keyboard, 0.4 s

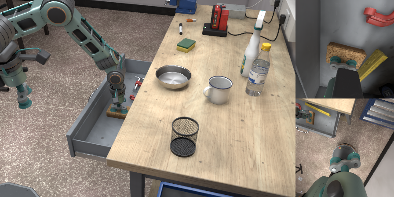R -309 441 583, 7 99 14, 30 11 -95, 40. L -117 799 967, 1 100 0, 97 -1 -24, 40. Camera 826, 1 60 80, 100 -1 0

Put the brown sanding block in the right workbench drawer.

L> r23 w1
